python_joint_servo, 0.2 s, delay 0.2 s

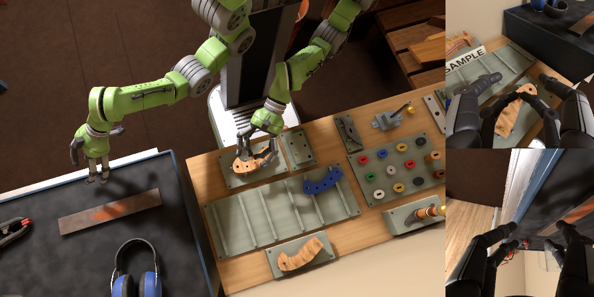R joints 64 -15 78 70 35 -117 -46, 296 -676 167, 20 -58 -79, 94 34 0, 65, tips 18 -12 146, 18 69 147, -18 52 147, -18 -9 146. L joints -56 -28 65 88 146 84 -105, 408 -209 121, 58 -56 -59, -70 -72 0, 60, tips 18 38 147, 18 -38 147, -18 -9 146, -18 9 145. Torso joints 674. Base. Camera 637 -368 1082, -28 8 -96, 30 95 -1
right.servo_j([1.112, -0.266, 1.367, 1.219, 0.610, -2.041, -0.805])
right.gripper.move(0.065)
right.move_thumb(0.018, -0.012, 0.146)
right.move_index(0.018, 0.069, 0.147)
right.move_middle(-0.018, 0.052, 0.147)
right.move_ring(-0.018, -0.009, 0.146)
left.servo_j([-0.971, -0.497, 1.127, 1.538, 2.543, 1.474, -1.825])
left.gripper.move(0.060)
left.move_thumb(0.018, 0.038, 0.147)
left.move_index(0.018, -0.038, 0.147)
left.move_middle(-0.018, -0.009, 0.146)
left.move_ring(-0.018, 0.009, 0.145)
torso.move(0.674)
base.move(0.000, 0.000, 0.000)

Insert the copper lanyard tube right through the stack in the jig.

right.servo_j([1.112, -0.274, 1.384, 1.209, 0.609, -2.038, -0.806])
right.move_thumb(0.017, -0.012, 0.147)
right.move_index(0.018, 0.070, 0.147)
right.move_middle(-0.018, 0.053, 0.147)
left.servo_j([-1.064, -0.331, 1.069, 1.389, 2.529, 1.424, -1.763])
left.gripper.move(0.059)
left.move_index(0.018, -0.037, 0.147)
left.move_middle(-0.018, 0.011, 0.135)
left.move_ring(-0.018, -0.011, 0.135)
torso.move(0.673)
